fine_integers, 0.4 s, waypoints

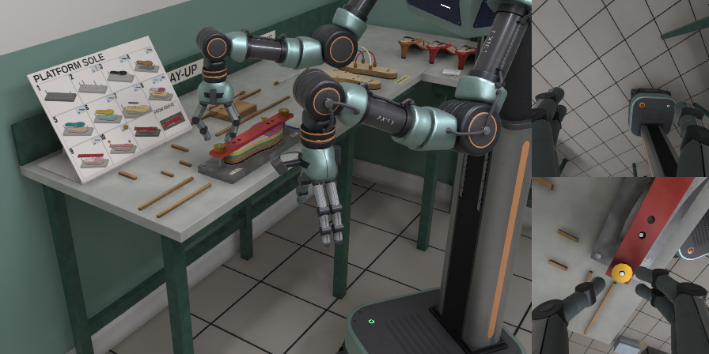R 578 -197 915, 0 0 -100, -92 39 0, 35, tips 0 -27 145, 12 25 147, -12 26 147. L 528 335 971, 0 0 -100, 0 -100 0, 126, tips 0 75 145, 12 -74 147, -12 -74 147. Base. Camera 913 1260 1584, -27 -84 -47, -95 31 -2
57809,-19656,91469,-17357,26147,8,3530,0,-2680,14516,1151,2549,14666,-1151,2571,14659,52759,33451,97128,31407,7,-33,12610,0,7514,14544,1152,-7408,14653,-1151,-7408,14653,0,0,0

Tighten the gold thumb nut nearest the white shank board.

57782,-19767,91358,-17339,26161,5,3581,0,-2726,14462,1151,2564,14673,-1152,2554,14662,52778,33426,97138,31415,5,-21,12610,0,7515,14544,1151,-7410,14652,-1152,-7410,14652,7,2,1
